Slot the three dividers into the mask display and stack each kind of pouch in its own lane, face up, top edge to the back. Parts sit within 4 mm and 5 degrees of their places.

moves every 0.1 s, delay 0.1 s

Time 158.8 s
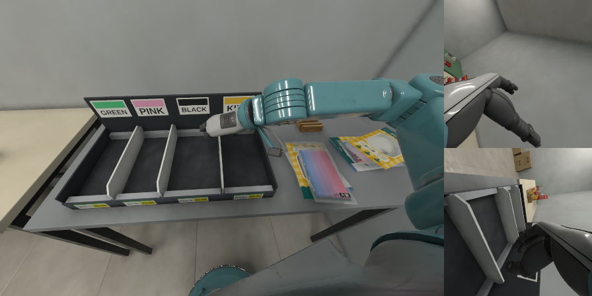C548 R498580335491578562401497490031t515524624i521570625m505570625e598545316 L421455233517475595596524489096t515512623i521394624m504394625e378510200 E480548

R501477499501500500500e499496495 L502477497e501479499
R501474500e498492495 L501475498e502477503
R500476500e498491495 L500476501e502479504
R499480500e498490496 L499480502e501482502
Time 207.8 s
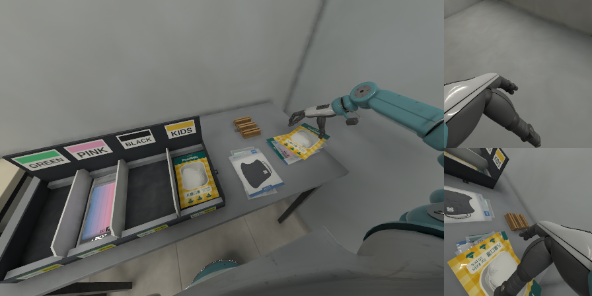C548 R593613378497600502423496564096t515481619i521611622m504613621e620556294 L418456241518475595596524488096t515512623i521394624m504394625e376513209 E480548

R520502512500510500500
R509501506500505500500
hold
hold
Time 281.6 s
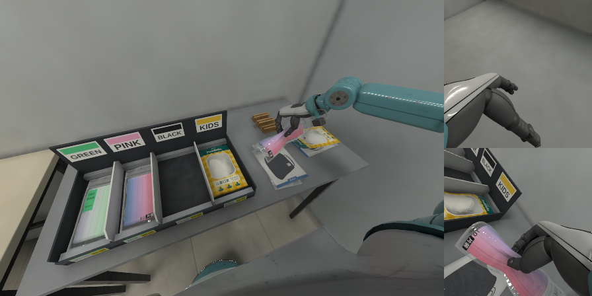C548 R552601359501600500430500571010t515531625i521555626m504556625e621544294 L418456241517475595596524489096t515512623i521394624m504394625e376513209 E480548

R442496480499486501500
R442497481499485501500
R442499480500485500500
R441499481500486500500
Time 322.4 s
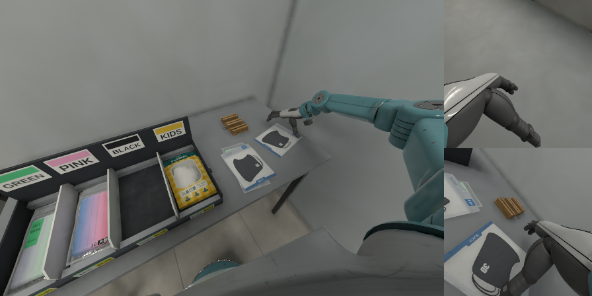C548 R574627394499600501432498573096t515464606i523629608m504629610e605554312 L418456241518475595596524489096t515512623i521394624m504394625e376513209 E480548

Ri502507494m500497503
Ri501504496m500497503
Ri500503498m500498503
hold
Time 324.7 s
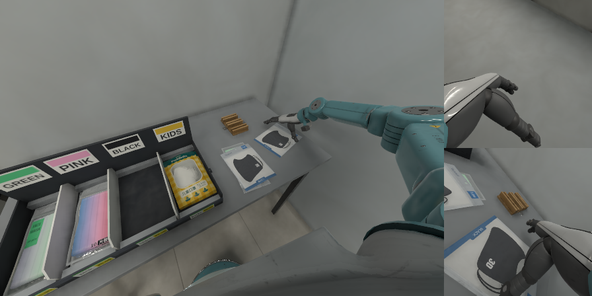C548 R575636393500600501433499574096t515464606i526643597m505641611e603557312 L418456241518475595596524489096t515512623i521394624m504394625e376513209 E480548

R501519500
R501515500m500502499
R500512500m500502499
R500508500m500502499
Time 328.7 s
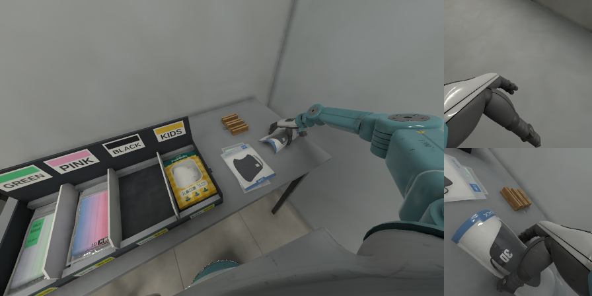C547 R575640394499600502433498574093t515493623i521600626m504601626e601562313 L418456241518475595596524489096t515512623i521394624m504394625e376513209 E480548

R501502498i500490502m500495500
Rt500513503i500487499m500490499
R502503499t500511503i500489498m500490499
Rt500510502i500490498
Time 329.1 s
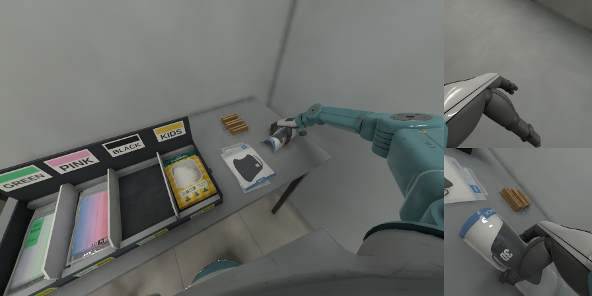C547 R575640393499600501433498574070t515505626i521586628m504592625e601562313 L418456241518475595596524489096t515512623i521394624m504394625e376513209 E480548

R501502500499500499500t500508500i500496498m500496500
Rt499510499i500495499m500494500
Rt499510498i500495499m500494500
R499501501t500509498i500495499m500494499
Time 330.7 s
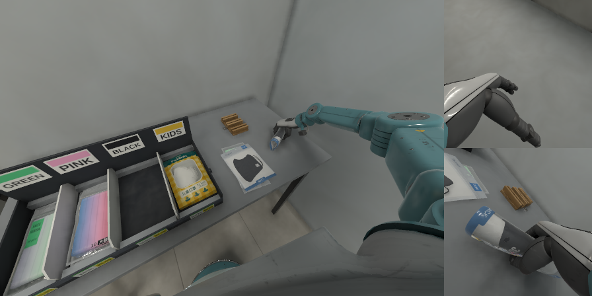C548 R575640393500600500433501574002t516538621i521553623m504557623e600562313 L418456241518475595596524489096t515512623i521394624m504394625e376513209 E480548

Rt501506499i499494499m500496500
Rt501507498i499493498m500496500
Ri500492498
Rt502508498i500491497m500497499
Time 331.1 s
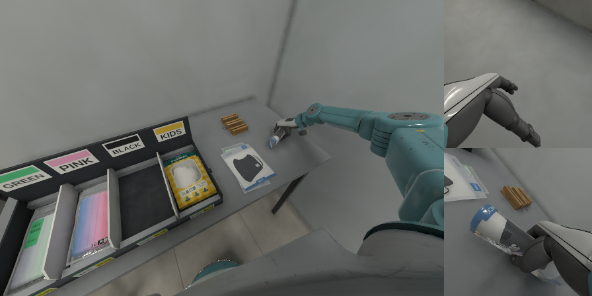C548 R575640393500600500433501574000t514539621i521553624m504553624e600562313 L418456241518475595596524489096t515512623i521394624m504394625e376513209 E480548

Rt502509498m500497499
Ri499491496m500497499
Ri499490497
Rt502508498i499491497
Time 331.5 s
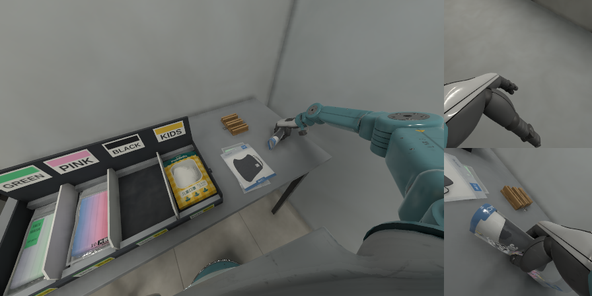C548 R575640393500600500433501574000t514539622i521553625m504552624e600562313 L418456241518475595596524489096t515512623i521394624m504394625e376513209 E480548

Rt502507498m500497500
Rt502505499i499493498m500498500
Rt502504499i499494498
R500497500t502502500i499495499m500499500
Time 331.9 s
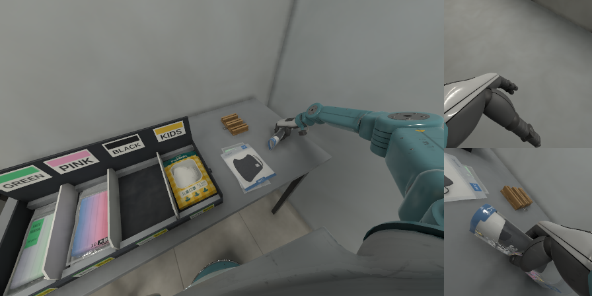C548 R575640393500600500433500574000t514538623i521551625m504551624e600562313 L418456241518475595596524489096t515512623i521394624m504394625e376513209 E480548

R500493500t501501500i500497499
R500485499t501500500
R500476499e509482498
R501466500t501500500i500499500
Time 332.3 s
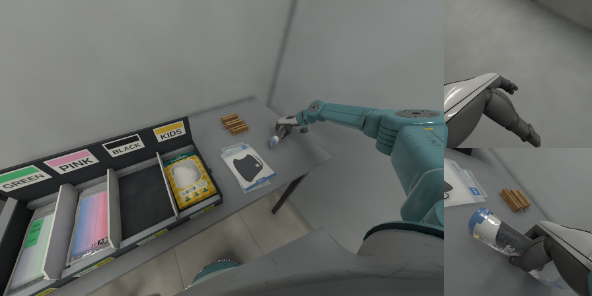C548 R575636393501600500433501574000t514536624i521550625m504551625e602560313 L418456241518475595596524489096t515512623i521394624m504394625e376513209 E480548

R500461500
R500467500t501500500
R500476500m500500501
R500487500
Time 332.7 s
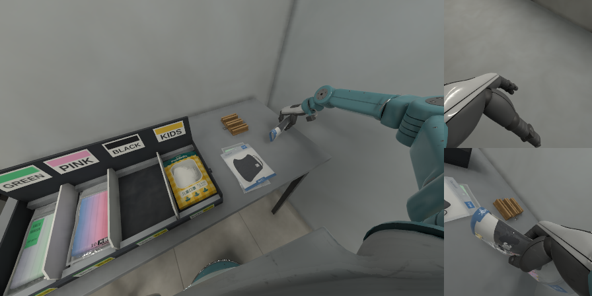C547 R575621393501600500433500574000t515536624i521551625m504551625e606551311 L418456241518475595596524489096t515512623i521394624m504394625e376513209 E480548

R500496501500499500500
R500500500
hold
hold
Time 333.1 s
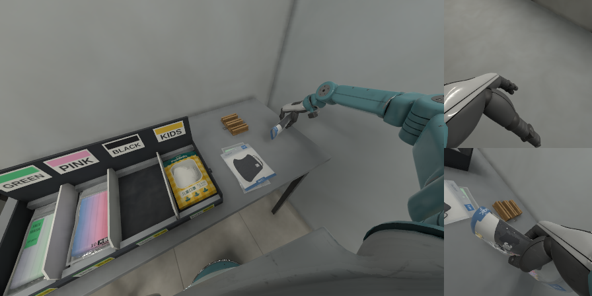C548 R575619393501600500432501573000t515535624i521550625m504551626e607550310 L418456241518475595596524489096t515512623i521394624m504394625e376513209 E480548

hold
Rt500500501
hold
hold
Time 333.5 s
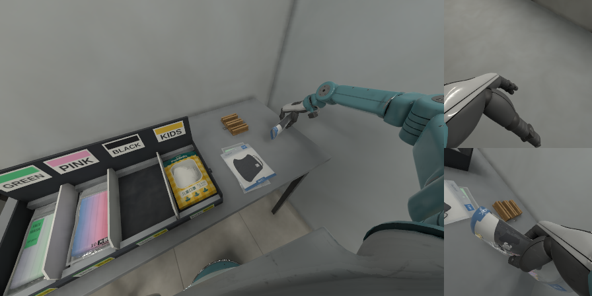C548 R575619393501600500432500573001t515535624i521550625m504551626e607550310 L418456241518475595596524489096t515512623i521394624m504394625e376513209 E480548

Rt500502500m500499500
Ri500499500
hold
Ri500498499m500498499
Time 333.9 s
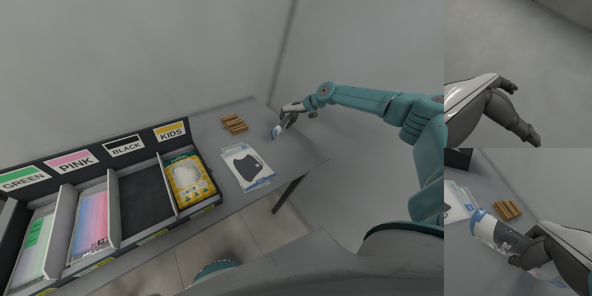C548 R575619393501600500432500574000t515535625i522551626m504551626e607550310 L418456241518475595596524489096t515512623i521394624m504394625e376513209 E480548

Rt500502499
hold
Rm500499500
hold
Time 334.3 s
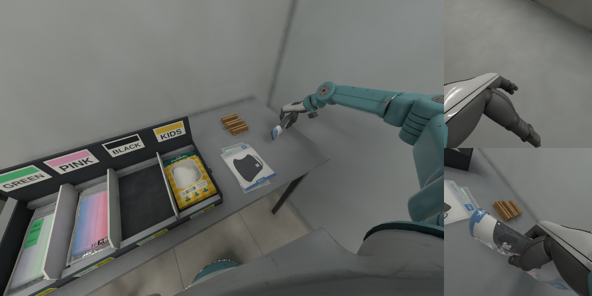C548 R575619393501600500432501573000t515535624i522550625m504550625e607550310 L418456241518475595596524489096t515512623i521394624m504394625e376513209 E480548

hold
hold
hold
hold
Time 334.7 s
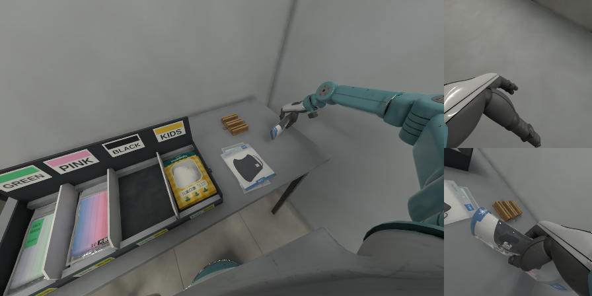C548 R575619393501600500432500573000t515535624i522550625m504549625e607550310 L418456241518475595596524489096t515512623i521394624m504394625e376513209 E480548

hold
hold
hold
hold
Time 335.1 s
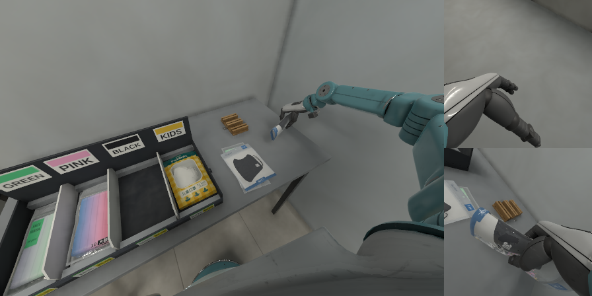C548 R575619393501600500432500573000t515535624i522550625m504549625e607550310 L418456241518475595596524489096t515512623i521394624m504394625e376513209 E480548

hold
hold
hold
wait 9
R493497497500499500500
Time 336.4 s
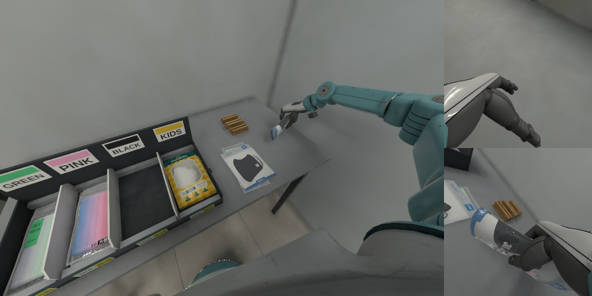C548 R575619393501600500432500573000t515535624i522550625m504549625e607550310 L418456241518475595596524489096t515512623i521394624m504394625e376513209 E480548

R485493492500496500500
R473487485500493500500
R462482479500490500500
R454480475500488500500e503488498
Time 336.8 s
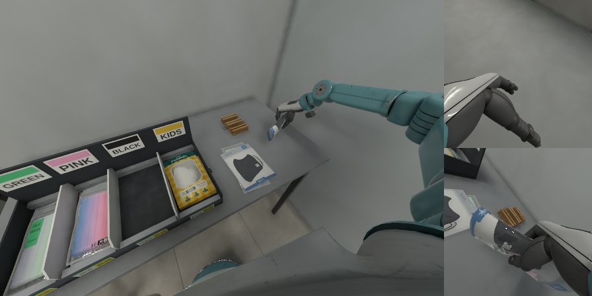C548 R566615388501600500427501568000t515535624i522550625m504549625e608549309 L418456241518475595596524489096t515512623i521394624m504394625e376513209 E480548

R450480473499487501500e500488500
R449481472499486501500e496491504
R448483472499486500500e493492506
R447485472500486500500
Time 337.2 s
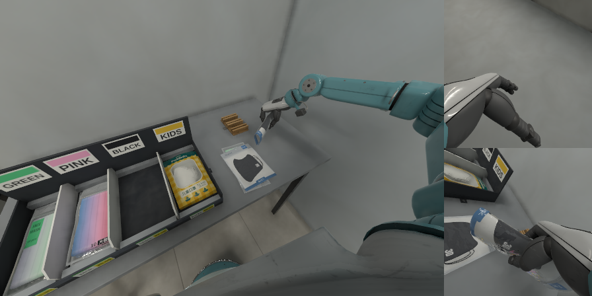C548 R542606375501600500414501550000t515535624i522550625m504549625e608543310 L418456241518475595596524489096t515512623i521394624m504394625e376513209 E480548

R447488471500486500500
R447490471499486501500
R447490471499486501500e478493516
R446493471500486500500e473492518
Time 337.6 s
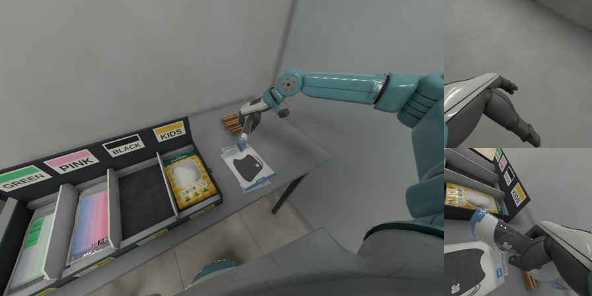C548 R522602364500600500406501534000t515535624i522550625m504549625e603542314 L418456241518475595596524489096t515512623i521394624m504394625e376513209 E480548

R446494471500486500500e470494518
R446496471500486501500e466496518
R446497471500486501500
R446500470500487500500
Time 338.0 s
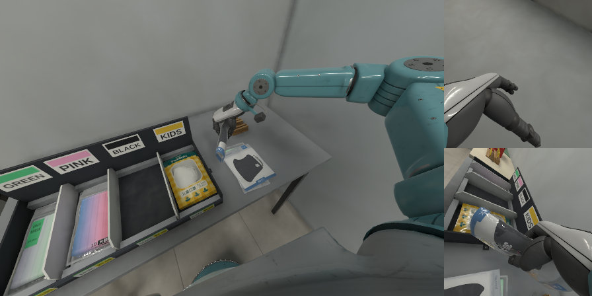C548 R496599349500600500401500510000t515535624i522550625m504549625e585539324 L418456241518475595596524489096t515512623i521394624m504394625e376513209 E480548

R446501470499487500500
R446501471500486501500e453500512
R447501472500486501500e451501509
R447501471500487500500e451502505
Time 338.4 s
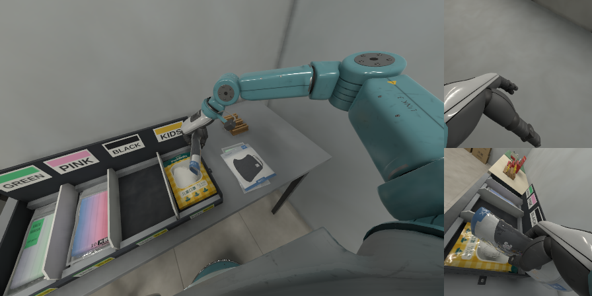C548 R472600336501600500401501490000t515535624i522550625m504549625e565539329 L418456241517475595596524489096t515512623i521394624m504394625e376513209 E480548

R446500471500487500500e447506502
R446500470500487501500e446507498
R446500471500487501500e445508493
R446499471500487501500e444508488
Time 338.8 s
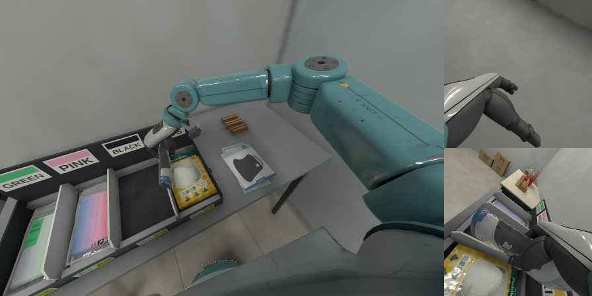C548 R452600324501600500404501473000t515535624i522550625m504549625e548541328 L418456241517475595596524489096t515512623i521394624m504394625e376513209 E480548

R448501472500487501500e444510483
R455508476500489501500e452516481
R466517481500491500500e462523481
R480529489501495500500e476527485
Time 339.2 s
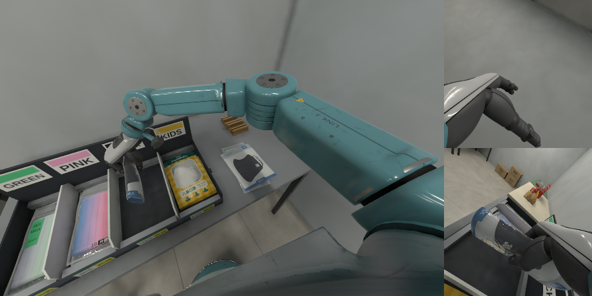C547 R431602313501600499410500456000t515535624i522550625m504549625e524546321 L418456241517475595596524489096t515512623i521394624m504394625e376513209 E480548

R490538495501498501500e488526490
R497542499e494525493
R500541500e497527493
R500536501500500500500e497527491
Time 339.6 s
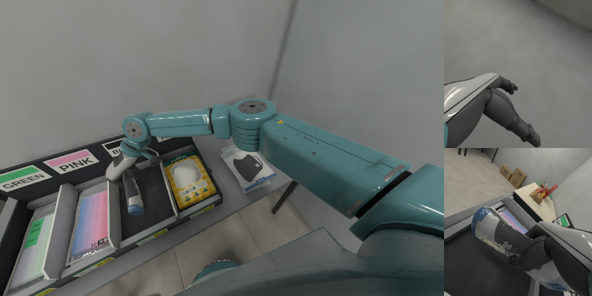C548 R427618311500600500412500453000t515535624i522550625m504549625e517557316 L418456241517475595596524489096t515512623i521394624m504394625e376513209 E480548

R500532500
R500526500
R500520500
R500513500
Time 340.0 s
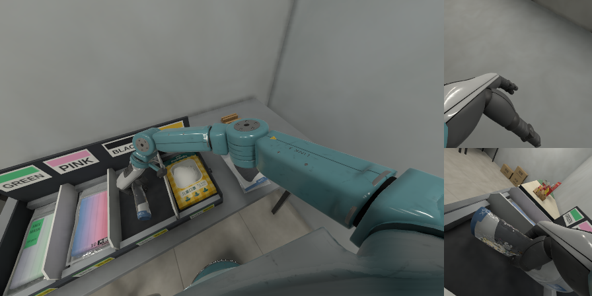C548 R427631311500600500412500453000t515535624i522550625m504549625e515567312 L418456241517475595596524489096t515512623i521394624m504394625e376513209 E480548

R500508500
hold
R500501500
hold
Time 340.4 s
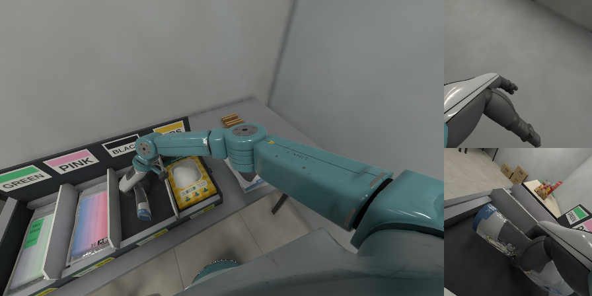C548 R427634311500600500412500453000t515535624i522550625m504549626e515569311 L418456241518475595596524489096t515512623i521394624m504394625e376513209 E480548

hold
Rt500497501i500504502m500505502
Rt499476502i501527504m499529504
Rt500454498i501548500m500550500
Rt501453494i499552494m500548496
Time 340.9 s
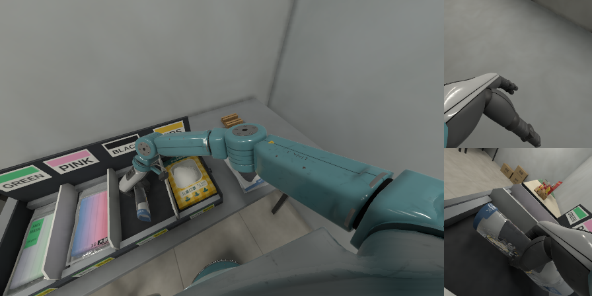C548 R427634311500600500412500453014t515529626i522558628m504559628e515569311 L418456241518475595596524489096t515512623i521394624m504394625e376513209 E480548

Rm501537491
Rt502485495i499517494m501518494
hold
Rt499497498i500498501m500497502
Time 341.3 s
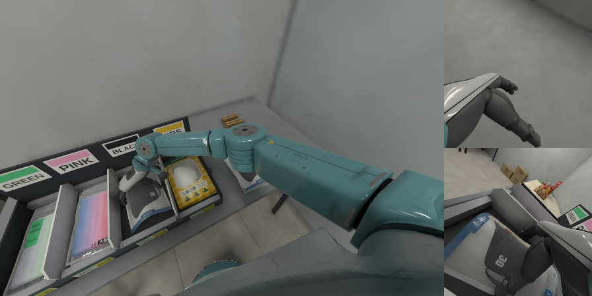C548 R427634311500600500412500453096t516482620i521610621m504612622e515569311 L418456241518475595596524489096t515512623i521394624m504394625e376513209 E480548

Rt499502500i499492503m500493503
Rt499494497i500501500m500501500
Rt499500500i500504498
Rt500501500i500502499m500502499
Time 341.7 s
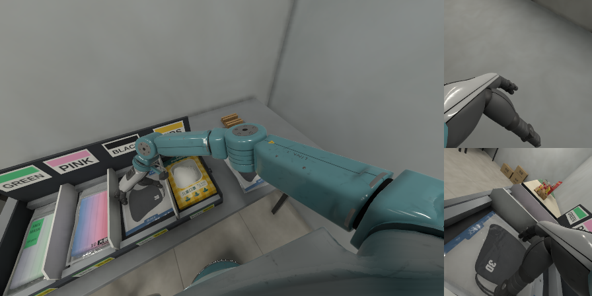C548 R427634311500600500412500453096t516479618i521608623m504609623e515569311 L418456241518475595596524489096t515512623i521394624m504394625e376513209 E480548

Rt500500499i500502499m500502499
Rt500499500i500501500m500500499
Rt500503501i500497501m500499500
Rt500509503i500493502m500496501
Rt500510503i500493502m500496501
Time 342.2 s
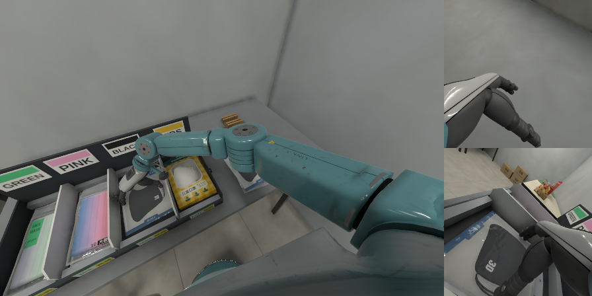C548 R427634311500600500412500453096t515482619i521609622m504611622e515569311 L418456241518475595596524489096t515512623i521394624m504394625e376513209 E480548

Rt500498500i500505498m500502500
hold
hold
hold
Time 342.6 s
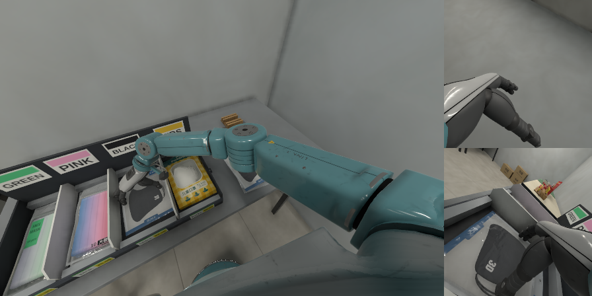C548 R427634311500600500412500453096t515484621i521610621m504611623e515569311 L418456241518475595596524489096t515512623i521394624m504394625e376513209 E480548

hold
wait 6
R500498500
R500494500
R500486500
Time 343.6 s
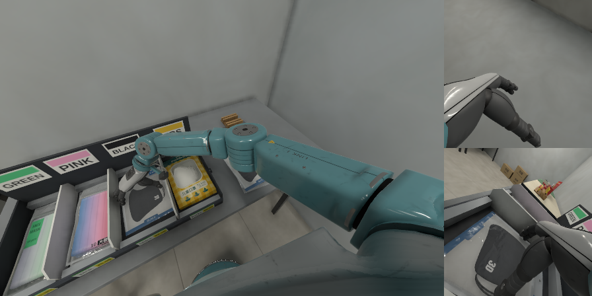C548 R427633311500600500412500453096t515482620i521612621m504612622e515569311 L418456241518475595596524489096t515512623i521394624m504394625e376513209 E480548

R500475500
R500465500
R500456500e505474511
R500457500e504474509
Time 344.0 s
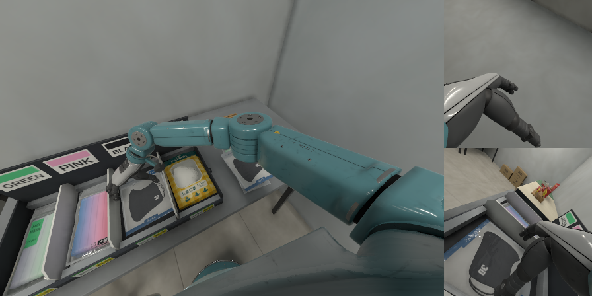C548 R427619311500600500412500453096t515482620i521612621m504612622e517561315 L418456241518475595596524489096t515512623i521394624m504394625e376513209 E480548

R500468500e502482505
R500481500e501489503
hold
hold
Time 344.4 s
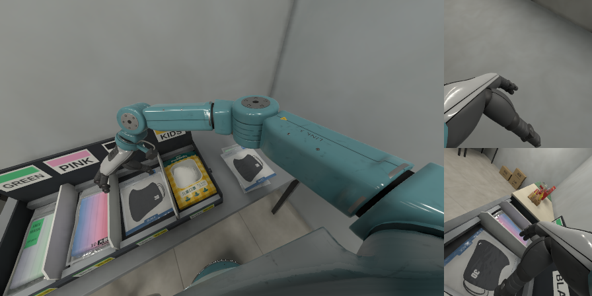C548 R427609311500600500412500453096t515482620i521612621m504612622e518555317 L418456241518475595596524489096t515512623i521394624m504394625e376513209 E480548

R500500500
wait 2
R507501503t500497498i500503498m500503498
R517502507t500493496i500508495m500509494
R531504512t502487492i500513490m500513490
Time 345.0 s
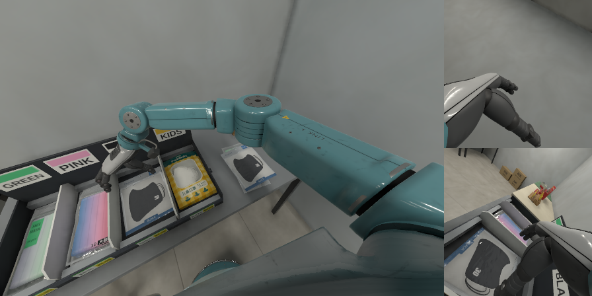C547 R429609312500600500412500453096t515481619i521613620m504614621e519555318 L418456241518475595596524489096t515512623i521394624m504394625e376513209 E480548

R543505517t501485488i500514489m500514488
R552506520t498489490i500510491m500510491e551503518
R556506521499499500500t499495494e554502514
R557505521e553501510
